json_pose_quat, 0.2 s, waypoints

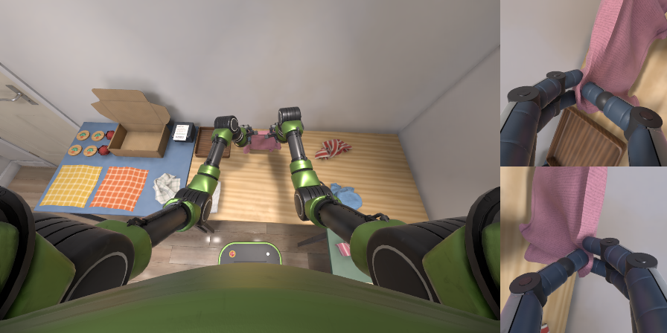R 689 -122 239, 61 21 -76, 72 25 64, 0, tips 0 -4 144, 12 7 148, -12 10 145. L 687 4 237, 69 -33 -65, -72 -25 -64, 0, tips 0 7 144, 12 -9 148, -12 -12 146. Base. Head 0 63. Camera 98 0 1023, 45 0 -89, 0 -100 0
{"right": {"position": [0.689, -0.122, 0.239], "rotation": [0.199, 0.546, 0.764, 0.280], "gripper": 0.000, "thumb": [0.000, -0.004, 0.144], "index": [0.012, 0.007, 0.148], "middle": [-0.012, 0.010, 0.145]}, "left": {"position": [0.687, 0.004, 0.237], "rotation": [0.116, -0.678, 0.603, -0.403], "gripper": 0.000, "thumb": [0.000, 0.007, 0.144], "index": [0.012, -0.009, 0.148], "middle": [-0.012, -0.012, 0.146]}, "base": [0.000, 0.000, 0.000], "head": [0.001, 1.099]}

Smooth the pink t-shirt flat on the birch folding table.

{"right": {"position": [0.708, -0.128, 0.226], "rotation": [0.203, 0.549, 0.761, 0.281], "thumb": [0.000, 0.024, 0.126], "index": [0.012, -0.020, 0.132], "middle": [-0.012, -0.009, 0.136]}, "left": {"position": [0.706, -0.001, 0.224], "thumb": [0.000, -0.021, 0.126], "index": [0.012, 0.018, 0.133], "middle": [-0.012, 0.010, 0.135]}}
